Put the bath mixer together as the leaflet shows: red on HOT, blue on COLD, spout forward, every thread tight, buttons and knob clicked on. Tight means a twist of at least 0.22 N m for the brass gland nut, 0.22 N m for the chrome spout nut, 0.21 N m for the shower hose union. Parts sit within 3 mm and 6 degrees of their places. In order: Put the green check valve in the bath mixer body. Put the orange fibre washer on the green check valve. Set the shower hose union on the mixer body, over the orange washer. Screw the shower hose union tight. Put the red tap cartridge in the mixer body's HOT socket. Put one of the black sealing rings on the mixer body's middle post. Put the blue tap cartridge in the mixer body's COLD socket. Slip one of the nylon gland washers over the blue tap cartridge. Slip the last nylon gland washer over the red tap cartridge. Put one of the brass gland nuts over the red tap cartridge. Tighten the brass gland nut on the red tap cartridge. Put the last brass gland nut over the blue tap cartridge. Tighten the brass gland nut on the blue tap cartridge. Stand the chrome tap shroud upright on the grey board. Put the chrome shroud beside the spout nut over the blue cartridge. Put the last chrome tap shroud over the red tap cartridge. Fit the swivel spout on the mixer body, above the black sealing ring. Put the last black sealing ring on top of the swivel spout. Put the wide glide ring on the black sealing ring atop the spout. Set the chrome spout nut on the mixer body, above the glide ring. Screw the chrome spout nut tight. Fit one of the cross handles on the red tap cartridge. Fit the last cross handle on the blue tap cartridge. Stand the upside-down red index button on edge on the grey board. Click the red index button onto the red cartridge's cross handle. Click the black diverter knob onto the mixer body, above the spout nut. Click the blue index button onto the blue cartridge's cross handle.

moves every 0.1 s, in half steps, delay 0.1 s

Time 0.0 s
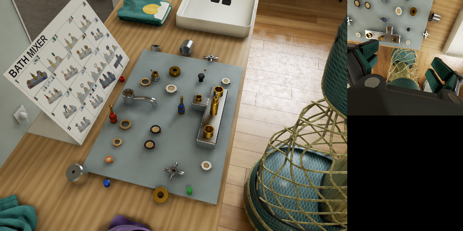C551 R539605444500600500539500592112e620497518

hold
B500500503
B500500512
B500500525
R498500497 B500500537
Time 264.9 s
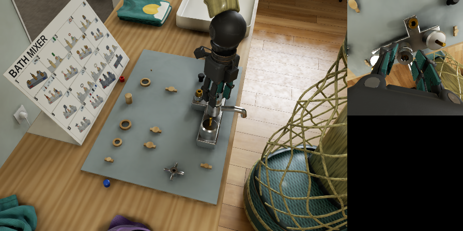C551 R535665406500600500575500566044e517525491

R499498498500400500500
R501500497500398500500e501492490
R502500499500398500500
R500500500500400500500e502492492
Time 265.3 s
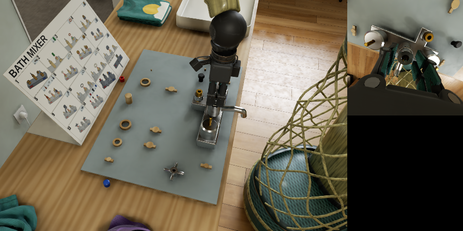C551 R535665406500600500509500600044e518522489

R500498500500400500500e503494493
R500500500502398499500e501492494
R500500500502398499500
R502498499500398500500e502490492
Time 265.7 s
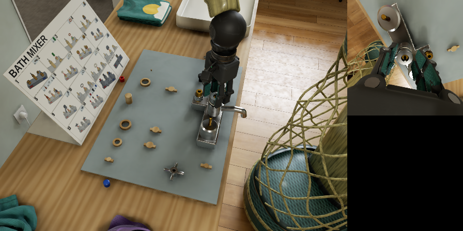C551 R535665406500600500437500578044e518520488

R501498497500398500500
R502500499500400500500e502494492
R500500500500400500500
R500500500500398500500e502494496
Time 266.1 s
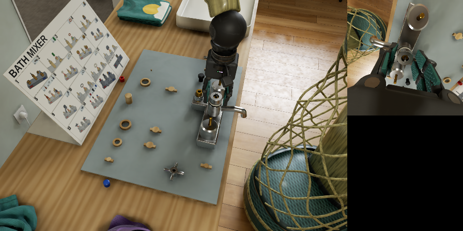C551 R535665406500600500401500512044e518518485

R500498500500398500500
R500500500500398500500e501494494
R500500500500398500500e501496494
R502500499500400500500e501496494
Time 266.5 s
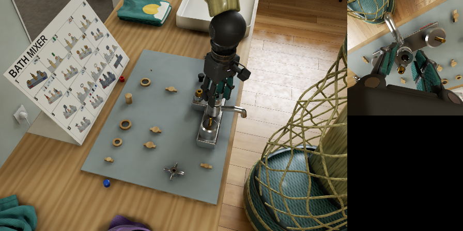C551 R535665406500600500421500438044e519517484

R502498499500400500500e501494494
R500498500500398500500e501494494
R500500500500398500500e502494492
R500500500500398500500e503496493
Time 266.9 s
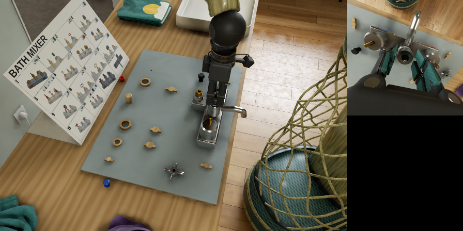C551 R535665406500600500487500401044e519516483

R500500500500414500500
R502500499500446500500e501498497
R502498499500472500460
R500500500500486500460
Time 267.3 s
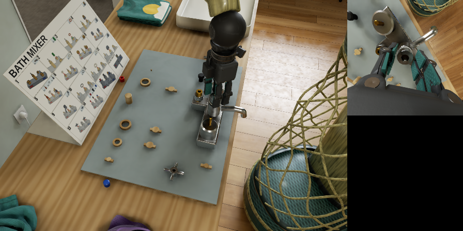C551 R535665406500600500539500408044e520515481

R500500500500496500460
R500500500500500500490
R500500500500500500490
R500500500500500500490
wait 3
R502500499500542500500e498506501
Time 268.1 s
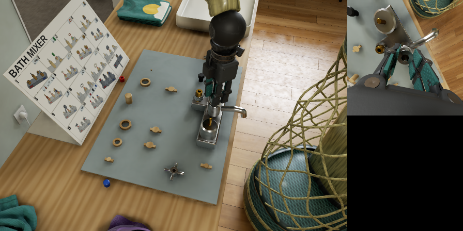C551 R535664406500600500543500410031e520514481

R502500499500584500500e498506504
R500500500500600500500e498506504
R500500500500602500500e499506506
R500500500500600500500e499506506
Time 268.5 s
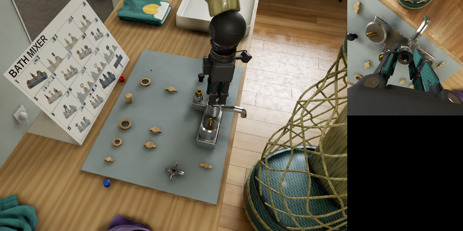C551 R535664406500600500494500400031e519515482

R502500499500600500500e499506506
R501500497500600500500e498508504
R501500497500600500500
R499500498500600500500e497508507
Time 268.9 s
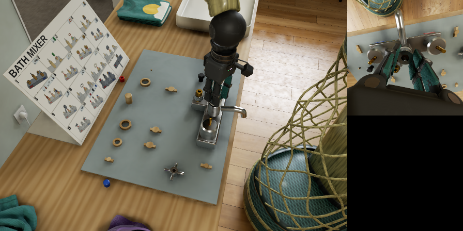C551 R535665406500600500427500432031e519516484

R499500498500600500500
R500500500500600500500e498510508
R500500500500600500500e498510511
R500500500500600500500e498510508
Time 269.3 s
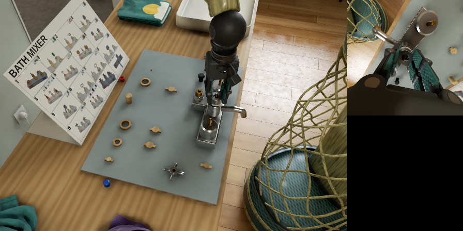C551 R535665406500600500400500501031e519518485

R499500498500600500500e497510507
R499500498500600500500e498510508
R499500498500600500500e498510508
R500500500500600500500e498510508
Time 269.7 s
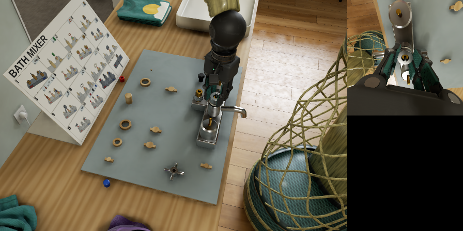C551 R535665406500600500429500570031e518520487

R500500500500600500500e498510508
R500500500501600502500e497510507
R500500500501600502500
R500500500500600500500e498510508
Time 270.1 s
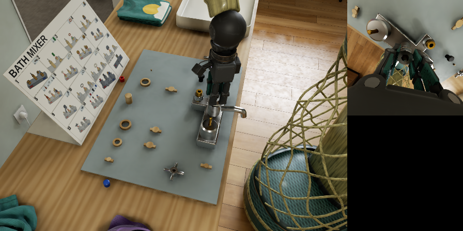C551 R535665406500600500497500600031e518522489

R500500500500600500500e499512513
R500500500500602500500e498512508
R500500500500594500500e498510508
R500500500500558500500
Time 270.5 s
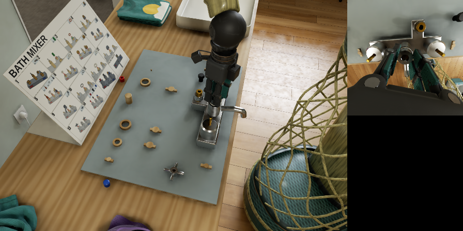C551 R535665406500600500567500574031e517524491

hold
hold
hold
R500500500500500500513
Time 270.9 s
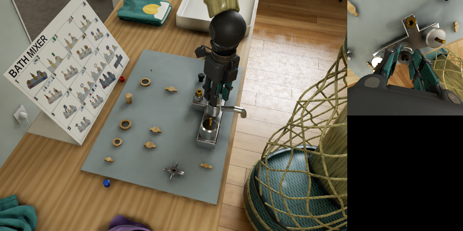C551 R535665406500600500584500555031e517525492

hold
hold
R502498499
R502498499500476500500
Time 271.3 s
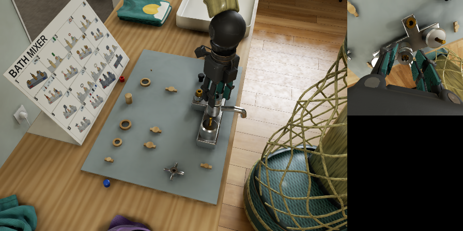C551 R535665406500600500584500555044e517525492

R502500499500436500500e500496493
R499500498500408500500
R499500498500400500500e502492492
R502500499500398500500
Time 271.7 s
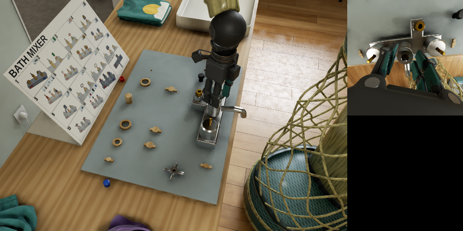C551 R535665406500600500554500584044e517523490

R503500501500398500500e502492492
R500498500500398500500
R500500500500398500500e502492492
R500500500501398502500e502494492
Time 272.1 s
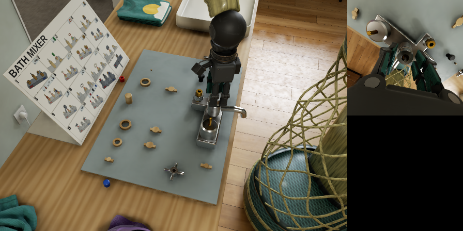C551 R535665406500600500480500598044e518521488

R500500500500400500500
R501498497500398500500e502490489
R501498497500398500500e502492492
R502500499500400500500e502492492
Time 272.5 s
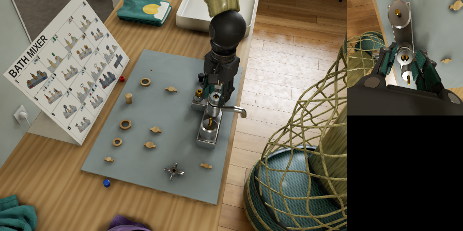C551 R535665406500600499417500556044e518519486

R500500500500400500500e502492492
R500500500500398500500e502494492
R500500500500398500500e502494492
R500498500500398500500e502494492
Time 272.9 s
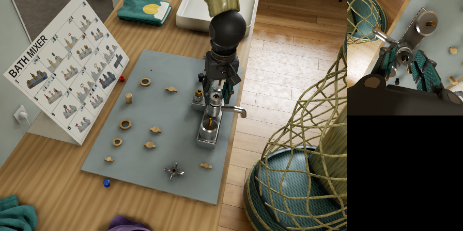C551 R535665406500600499402500482044e519518485

R500498500501398502500e502494492
R502500499501398502500
R502500499500400500500e503494493
R499498498500398500500e502498499
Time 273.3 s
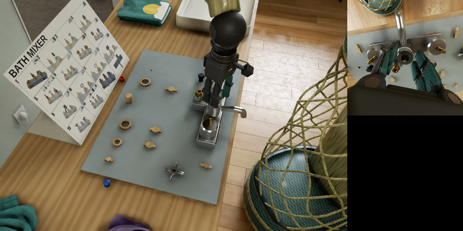C551 R535665406500600500442500419044e519516482

R500500500500398500500
R500500500500400500500e501494494
R502500499502414499500
R500500500502446499500e499500498
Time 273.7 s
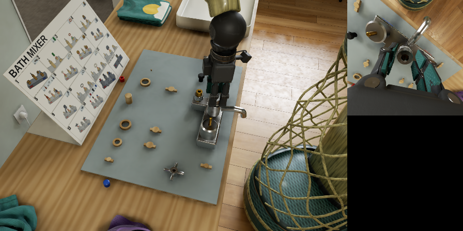C551 R535665406500600500516500401044e520515481

R500498500500472500460
R500500500500488500460
R500500500500496500460
R500500500500498500490
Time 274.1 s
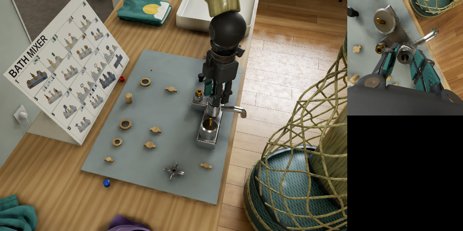C551 R535665406500600500543500409032e520514481

R500500500500500500490
R500500500500502500490
hold
hold
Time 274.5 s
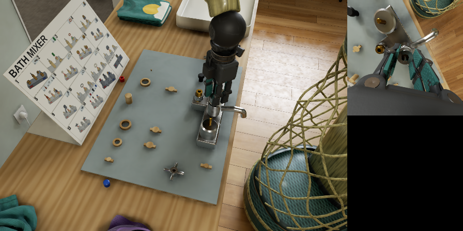C551 R535665406500600500543500410032e520514481

hold
R502500499500542500500e499504503
R502500499500584500500
R502500499498598501500e499506506
R502500499500600500500
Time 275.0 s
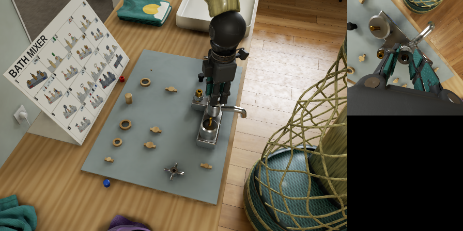C551 R535665406500600500513500401031e520515481

R500500500500600500500e498508508
R500500500500600500500
R502500499500600500500e497510507
R502500499500602500500
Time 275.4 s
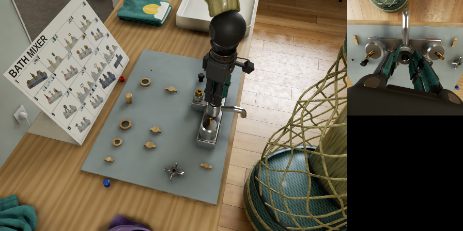C551 R535665406500600500441500419031e519516483

R502500499500600500500e498508508
R502500499500600500500e498508511
R502500499500600500500e496508509
R502500499500600500500e497508507
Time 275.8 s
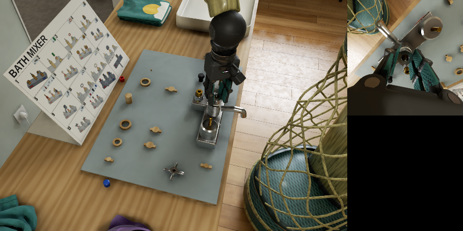C551 R535665406500600500402500483031e519517485

R502500499500600500500e498508508
R502500499500600500500e498510508
R502500499501600502500e496510509
R502500499501600502500
